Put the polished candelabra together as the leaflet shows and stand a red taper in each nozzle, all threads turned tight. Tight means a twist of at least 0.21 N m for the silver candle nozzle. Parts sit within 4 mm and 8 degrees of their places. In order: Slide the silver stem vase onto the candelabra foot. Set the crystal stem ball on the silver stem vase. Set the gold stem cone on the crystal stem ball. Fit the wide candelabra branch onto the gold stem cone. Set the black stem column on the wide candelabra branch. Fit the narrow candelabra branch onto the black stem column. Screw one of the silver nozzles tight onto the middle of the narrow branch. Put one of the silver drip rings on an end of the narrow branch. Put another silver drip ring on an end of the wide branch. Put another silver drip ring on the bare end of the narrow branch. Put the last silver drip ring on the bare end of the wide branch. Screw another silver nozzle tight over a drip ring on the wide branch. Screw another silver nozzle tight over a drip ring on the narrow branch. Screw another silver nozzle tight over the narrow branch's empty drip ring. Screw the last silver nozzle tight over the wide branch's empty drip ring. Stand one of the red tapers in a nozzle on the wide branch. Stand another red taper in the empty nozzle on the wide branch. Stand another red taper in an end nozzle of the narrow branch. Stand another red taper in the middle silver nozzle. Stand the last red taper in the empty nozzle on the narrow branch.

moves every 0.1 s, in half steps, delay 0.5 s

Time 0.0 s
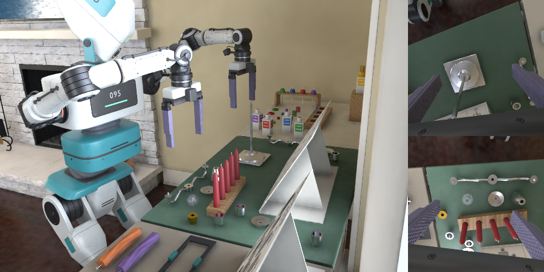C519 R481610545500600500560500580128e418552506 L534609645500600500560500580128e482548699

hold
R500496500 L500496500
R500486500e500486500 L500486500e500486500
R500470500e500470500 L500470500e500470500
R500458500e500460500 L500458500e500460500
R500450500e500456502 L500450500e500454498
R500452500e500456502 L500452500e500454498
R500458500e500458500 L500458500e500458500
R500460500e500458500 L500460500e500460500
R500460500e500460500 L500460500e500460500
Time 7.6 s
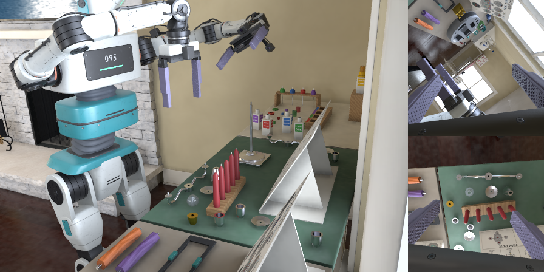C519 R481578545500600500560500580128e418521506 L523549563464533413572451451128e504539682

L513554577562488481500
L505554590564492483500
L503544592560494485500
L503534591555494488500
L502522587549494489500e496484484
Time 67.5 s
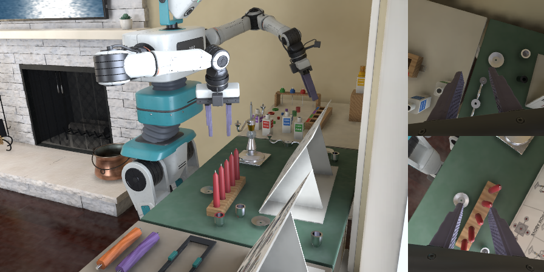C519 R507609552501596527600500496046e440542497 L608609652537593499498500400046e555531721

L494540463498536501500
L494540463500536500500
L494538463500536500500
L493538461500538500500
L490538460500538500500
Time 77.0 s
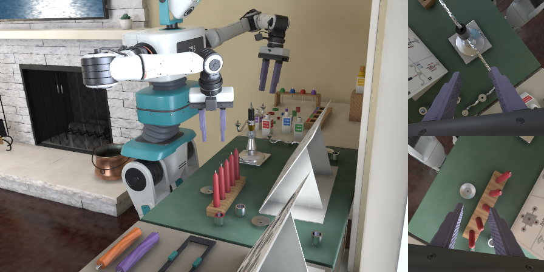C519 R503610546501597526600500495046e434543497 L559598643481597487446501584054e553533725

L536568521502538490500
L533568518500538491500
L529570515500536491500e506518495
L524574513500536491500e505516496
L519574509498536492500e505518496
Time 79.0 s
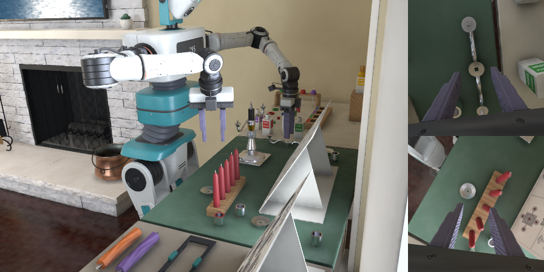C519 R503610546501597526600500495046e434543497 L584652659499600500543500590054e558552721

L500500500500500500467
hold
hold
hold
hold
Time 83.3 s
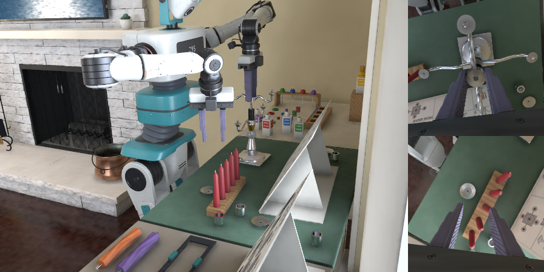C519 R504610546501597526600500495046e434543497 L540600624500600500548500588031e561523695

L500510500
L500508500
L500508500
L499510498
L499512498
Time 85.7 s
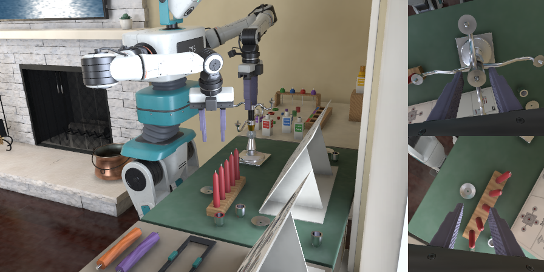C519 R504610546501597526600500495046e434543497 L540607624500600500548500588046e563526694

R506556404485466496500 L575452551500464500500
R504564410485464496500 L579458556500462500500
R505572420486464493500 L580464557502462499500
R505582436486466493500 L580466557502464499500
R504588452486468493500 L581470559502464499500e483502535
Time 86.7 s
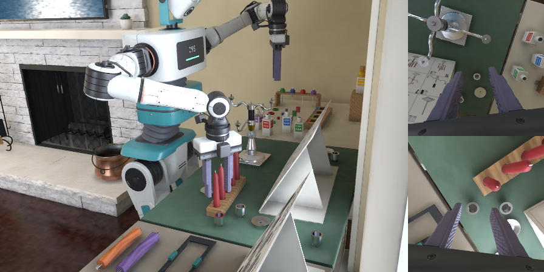C519 R505640506498600504588500548052e435550497 L569583644500600499502501600046e555524716

L579482564502464499500e496496502
L580484566502464499500e501492493
L580486566501464497500e506496488
L580488566501468497500e509496482
L574488563501472497500
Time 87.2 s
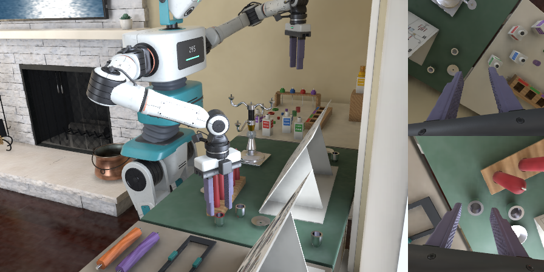C519 R506650504500600500583500556052e437554497 L592577661500600500466500594046e552526722

L559488550502484499500
L542492533
L525494515501500497500
hold
hold
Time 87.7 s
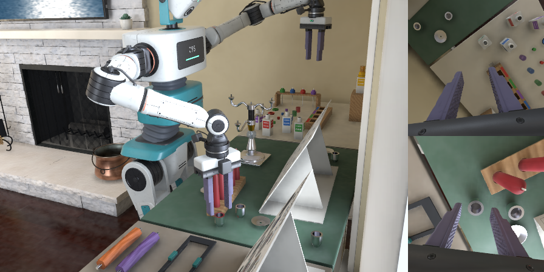C519 R506650504500600500583500556052e437553497 L614572680499600499437500578046e553525720

hold
hold
hold
R500518500
R501536502
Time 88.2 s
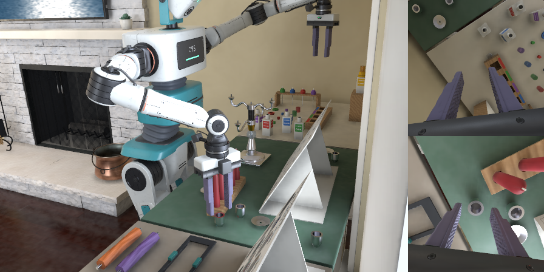C519 R506650504500600500583500556052e437553497 L622571686500600499434500575046e555525715

R499542503
R499534498e513504500
R499518498
R502504499
hold
R500500500500500500466
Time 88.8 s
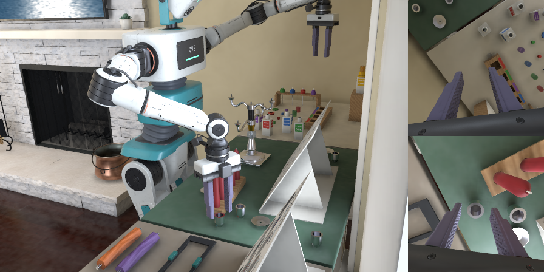C519 R506654504500600500583500556052e438555497 L622571686500600500434500575046e555525715

hold
hold
hold
hold
hold
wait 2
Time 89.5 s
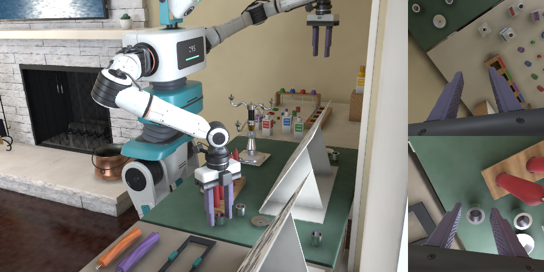C519 R506658504500600500583500556052e440555497 L622571686500600500434500575046e555525715

R500474500
R501446502500498500500
R508422512500490500500
R516408524500484500500
R527406538501480502500
R533414551501478502500
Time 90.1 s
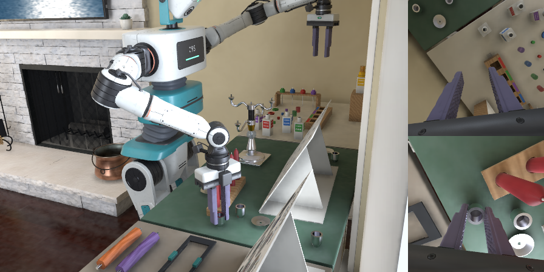C519 R506658504500600500583500556029e440555497 L622571686500600500434500575046e555525715

R538422562500476500500e539466504
R540430570500476500500e549466506
R540438576501478502500
R543444582501478502500
R542448584500476500500
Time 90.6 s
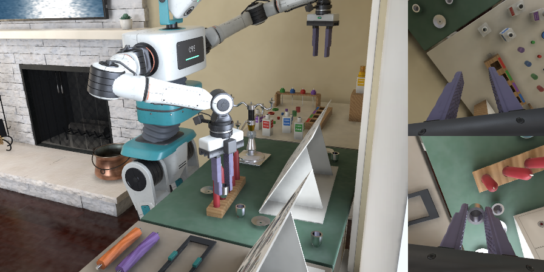C519 R510635511500600500575500567029e438550497 L622571686500600500434500575046e555525715

R542452589502476499500
R538458590502478499500e571470528
R538460590500478500500e574468536
R536462596500476500500e574474540
R533466597502476499500e570476545
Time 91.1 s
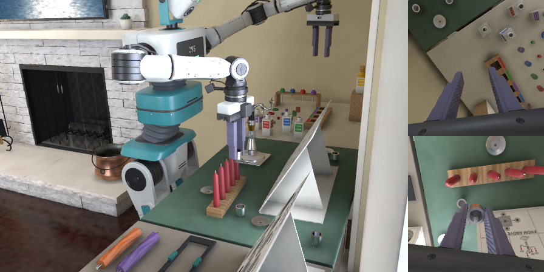C519 R522617531500600500558501582029e453542499 L622571686500600500434500575046e555525715

R533470597502478499500
R529472599502478499500
R525474601502478499500
R524476602502476499500
R520478603500476500500e558482572
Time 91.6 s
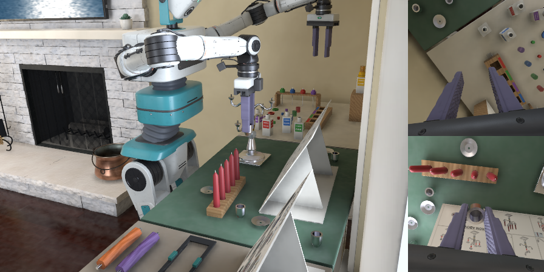C519 R532605557499600499538501593029e473534508 L622571686500600500434500575046e555525715

R516480605500478500500e552478577
R513482607502478499500
R509486604501478497500
R504490602502478499500
R499494600502480499500
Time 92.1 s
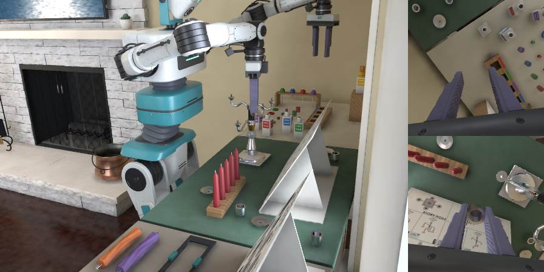C519 R540598585499600500516500599029e492529524 L622571686500600500434500575046e555525715

R495502580
R494506554
R497506526502500499500
hold
hold
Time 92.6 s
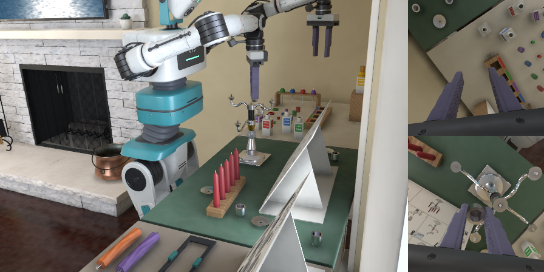C519 R542594614499600500495500600029e505526546 L622571686500600500434500575046e555525715

hold
hold
R497502499
R496506500
R496510500
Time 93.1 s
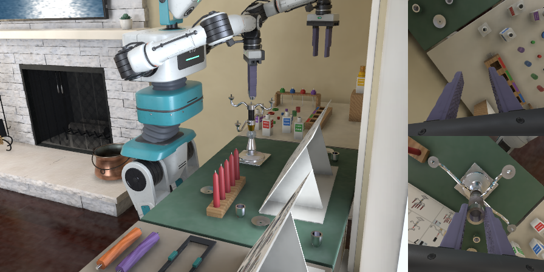C519 R541595624500600500492500600029e509526556 L622571686500600500434500575046e555525715

R496510500
R497510499
R500510500
R500510500
R501512497
hold
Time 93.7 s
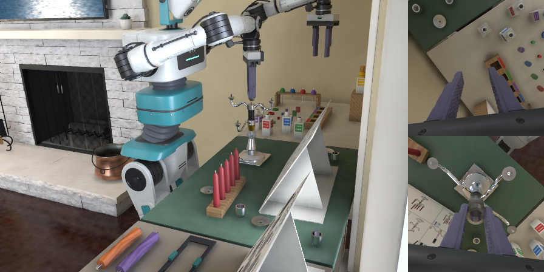C519 R540596624500600500492500600029e509527556 L622571686500600500434500575046e555525715

R500502500
hold
hold
R501500497498544501500
R501500497498588501500e494478505
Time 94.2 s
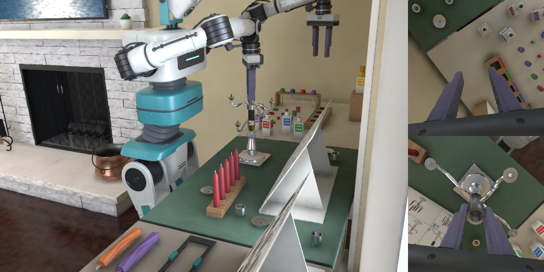C519 R540599624500600500492500600029e509528556 L622571686500600500434500575046e555525715

R501500497498604501500
R501500497500606500500
R501500497499606498500
R501500497498606501500e490470511
R499500498498606501500
R499500498498606501500
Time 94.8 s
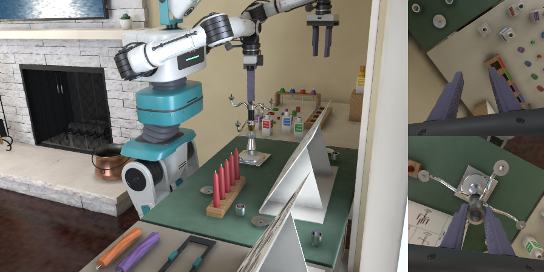C519 R540599624499600500525500597029e509526556 L622571686500600500434500575046e555525715

R499500498500604500500
R499500498499604498500e486468513
R499500498498606501500
R499500498498606501500
R499500498499604498500e483468521
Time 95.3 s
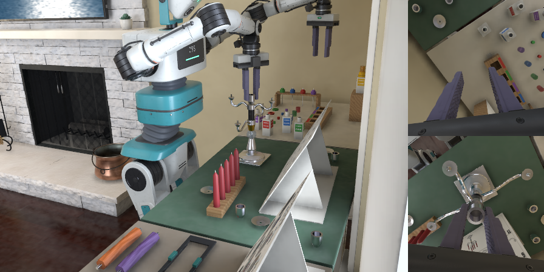C519 R540599624499600500595500531029e506519558 L622571686500600500434500575046e555525715

R499500498499604498500
R499500498498604501500
R499500498498604501500e481468531
R499500498498606501500
R499500498498606501500e489484519
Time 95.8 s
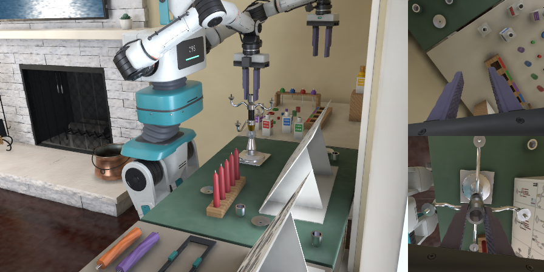C519 R540599624499600500577501436029e503512562 L622571686500600500434500575046e555525715

R499500498498604501500e499500503
R499500498498604501500e502502499
R499500498498604501500e501500502
R499500498498604501500e500500504
R499500498498606501500e501502502
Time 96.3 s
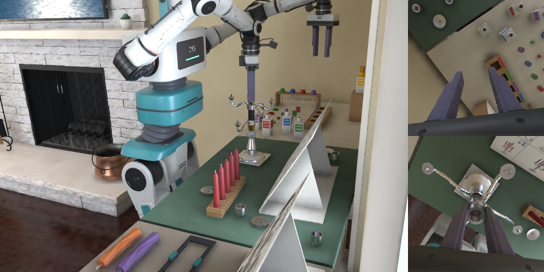C519 R540599624500600501487501401029e498503568 L622571686500600500434500575046e555525715

R499502498498598501512e501500502
R500502500500560500500
R500502500500520500500
hold
hold
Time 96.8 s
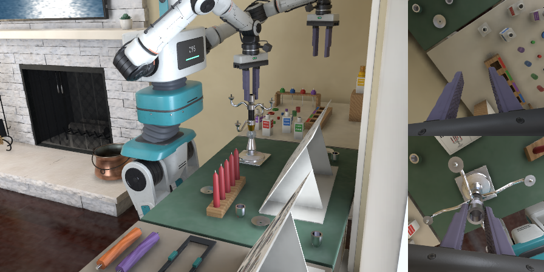C519 R540600624500600500410500457029e498503569 L622571686500600500434500575046e555525715

R500500500
R500498500500492500500
R500498500500454500500
R500500500500412500500
R500500500501394502500
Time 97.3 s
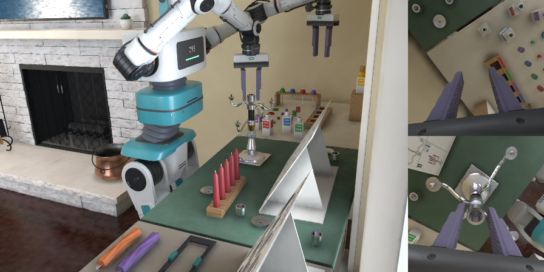C519 R540600624500600500400500503041e498503570 L622571686500600500434500575046e555525715

R500500500500392500500
R500500500502392499500
R500500500500392500500
R500500500500390500500
R501500502500390500500
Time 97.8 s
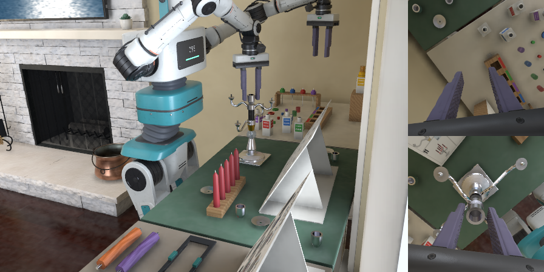C519 R540600624500600500405500468041e500505567 L622571686500600500434500575046e555525715

R500502500500392500500
R500502500500392500500
R500500500500392500500
R500500500500392500500
R500500500501390502500
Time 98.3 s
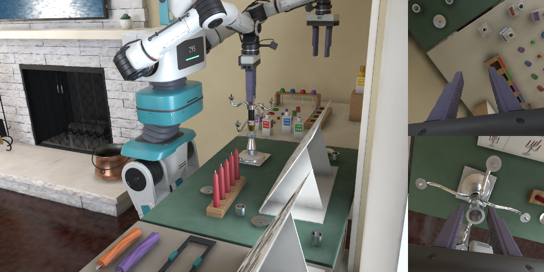C519 R540600624500600500480500402041e504514560 L622571686500600500434500575046e555525715

R500500500501390502500
R500500500500392500500
R498500501502392499500
R498500501500390500500e504518494
R500500500500390500500
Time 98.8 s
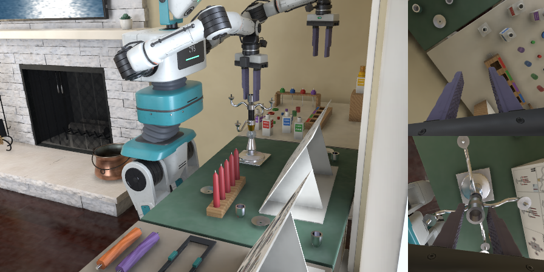C519 R540600624500600500574500433041e508522557 L622571686500600500434500575046e555525715

R500500500500392500500
R502500499500392500500
R500500500500390500500
R500500500500390500500
R500502500500392500500
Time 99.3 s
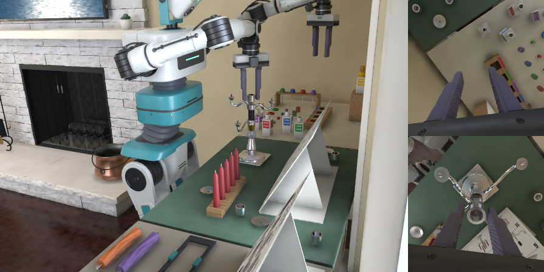C519 R540600624500600500595500531041e510529555 L622571686500600500434500575046e555525715

R500500500500392500500e503510501
R500500500500390500500
R500500500500398500500
R500500500500438500500
R500500500
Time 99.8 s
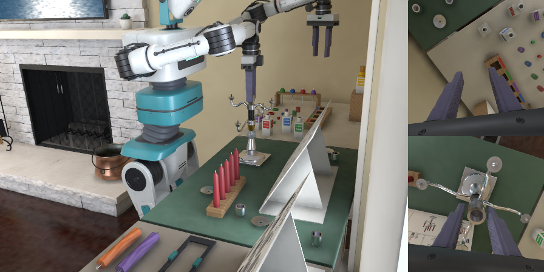C519 R540600624500600500520500598041e511535555 L622571686500600500434500575046e555525715

R500500500500498500500
R500500500500500500476
hold
hold
hold
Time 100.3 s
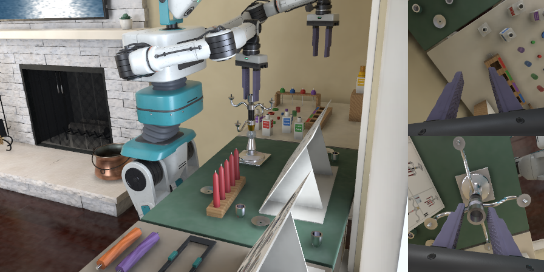C519 R540600624499600500436499577041e512538555 L622571686500600500434500575046e555525715

hold
hold
hold
hold
R500500500499546498500
R500500500499592498500
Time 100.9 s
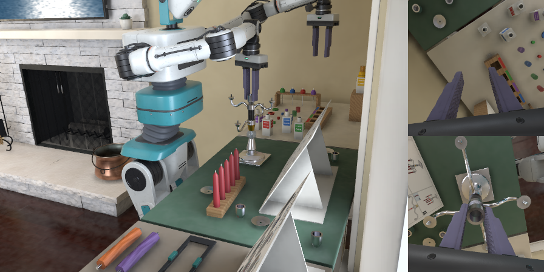C519 R540600624499600500435499576029e512538555 L622571686500600500434500575046e555525715

R502500499498606501500
R502500499499608503500
R502500499500610500500e496480500
R501500497499610498500
R501500497498608501500
R501500497498608501500
R501502497500608500500
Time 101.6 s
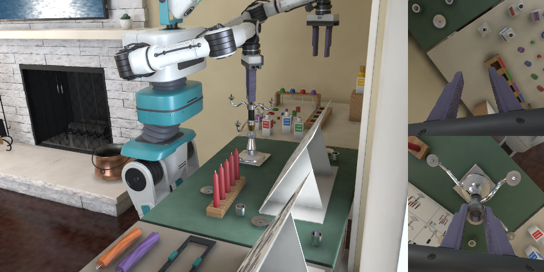C519 R540600624499600500495500600029e511536555 L622571686500600500434500575046e555525715

R501502497500608500500e493474503
R501502497498610501500
R501502497498610501500 L500500500
R499502498500608500500
R499502498500608500500
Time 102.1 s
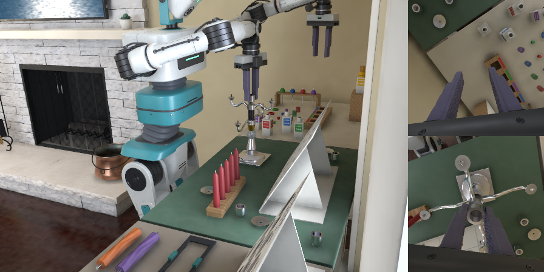C519 R540600624499600500584500555029e510531555 L622571686500600500434500575046e555525715

R499502498498608501500
R499502498498608501500
R499502498498608501500
R499502498498608501500
R499502498498610501500
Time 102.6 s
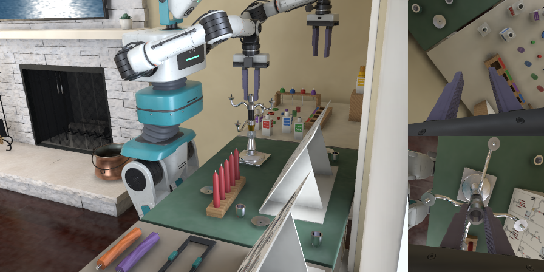C519 R540600624500600501589501455029e508525556 L622571686500600500434500575046e555525715

R499502498498610501500e486466518
R499502498498608501500
R499502498498608501500
R499502498498608501500
R499502498498608501500
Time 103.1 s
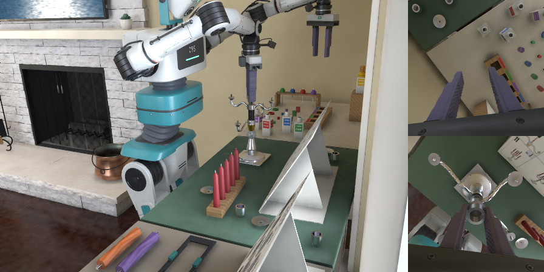C519 R540600624499600501507501400029e506519558 L622571686500600500434500575046e555525715

R499502498498608501500
R499502498498600501512
R499502498498562501500
hold
hold
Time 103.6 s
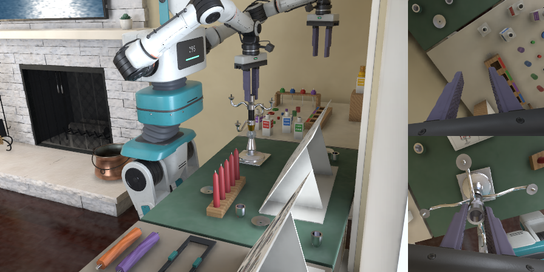C519 R540600624500600501417501444029e502510563 L622571686500600500434500575046e555525715

R501500502501500502500
hold
R501498502500492500500
R500500500500452500500
R500500500500412500500
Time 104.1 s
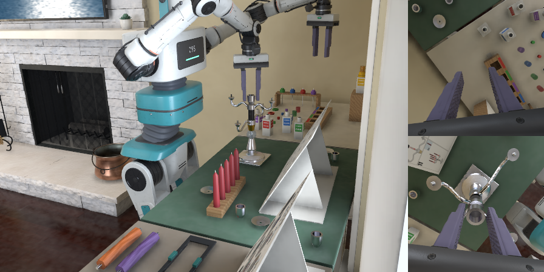C519 R540600624500600500400500500041e499504568 L622571686500600500434500575046e555525715

R500500500500394500500
R500500500500392500500
R500500500502392499500
R500500500502390499500
R500500500500390500500
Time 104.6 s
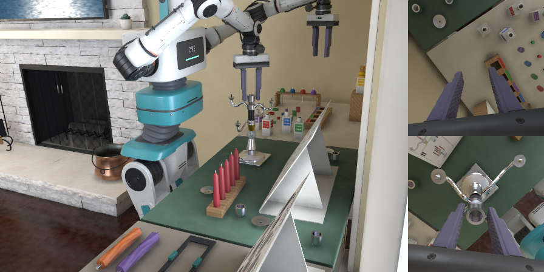C519 R540600624499600500403499475041e500506567 L622571686500600500434500575046e555525715

R500500500500392500500
R500500500500392500500e508522489
R500502500500392500500
R500500500500392500500
R500500500500390500500
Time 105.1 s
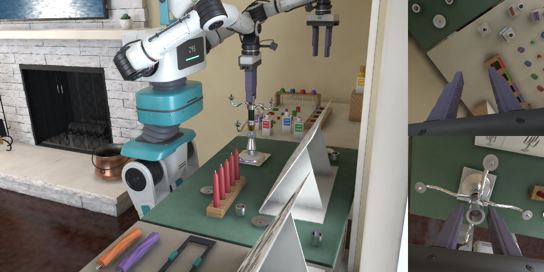C519 R540600624500600500473500404041e505515560 L622571686500600500434500575046e555525715

R500500500500390500500
R500500500500392500500
R500500500501392502500
R500500500501390502500
R500502500502390499500
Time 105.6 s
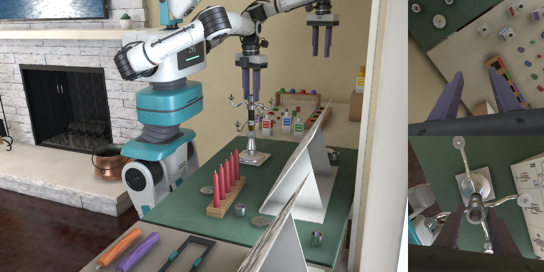C519 R540600624500600500570500428041e507522557 L622571686500600500434500575046e555525715

R498502501500392500500e503514496
R500500500500392500500
R500500500500390500500
R500500500500390500500
R500500500500392500500
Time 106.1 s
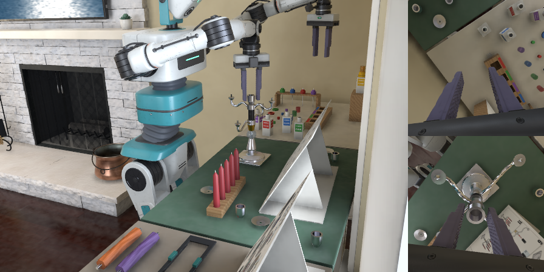C519 R540600624499600500597500525041e510529556 L622571686500600500434500575046e555525715

R500500500500392500500
R500500500500390500500
R500500500500390500500
R500500500500400500500
R500500500500438500500
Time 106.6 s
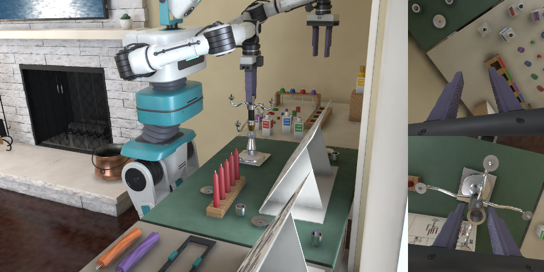C519 R540600624500600500527500596041e511534555 L622571686500600500434500575046e555525715

R500500500500478500500
hold
R500500500500500500476
hold
hold
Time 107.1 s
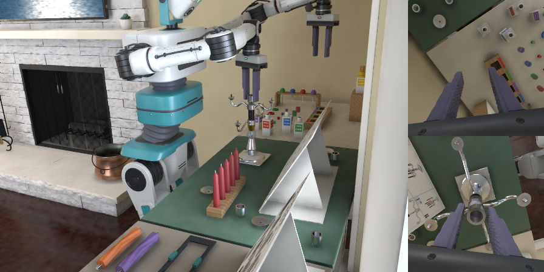C519 R540600624499600500436500577041e512538555 L622571686500600500434500575046e555525715

hold
hold
hold
hold
hold
R502500499499548498500
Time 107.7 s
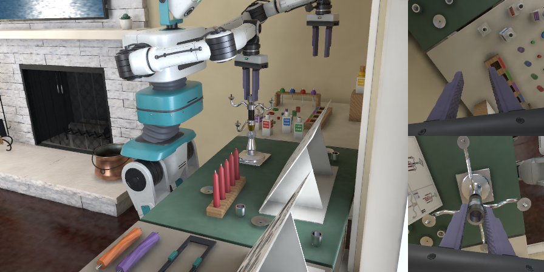C519 R540600624499600500432499574029e512539555 L622571686500600500434500575046e555525715

R502500499499594498500e497480504
R502500499498608501500
R502500499498610501500
R502500499500610500500
R502502499500610500500
R501502497500610500500
R501502497498610501500
R501502497498610501500
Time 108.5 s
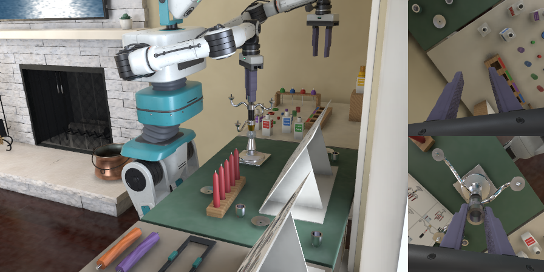C519 R540600624499600500482500598029e511536555 L622571686500600500434500575046e555525715

R501502497498608501500
R501502497498608501500e493474503
R501502497498610501500
R501502497498610501500
R499502498500610500500
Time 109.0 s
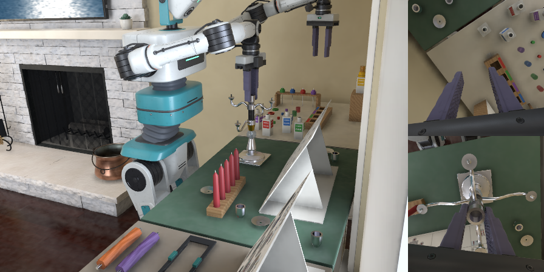C519 R540600624499600500576500565029e510532555 L622571686500600500434500575046e555525715

R499502498500610500500
R499502498498610501500
R499502498498610501500
R499502498498608501500
R499502498498608501500e486466513
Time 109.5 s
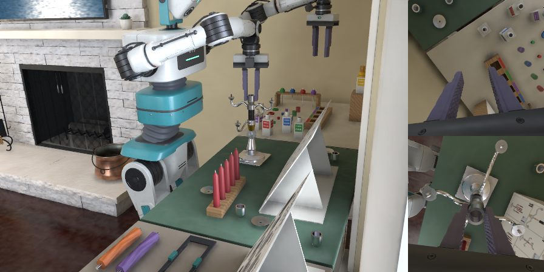C519 R540600624499600500594501467029e509526556 L622571686500600500434500575046e555525715

R499502498498610501500
R499502498498610501500
R499502498498608501500
R499502498498608501500
R499502498498610501500
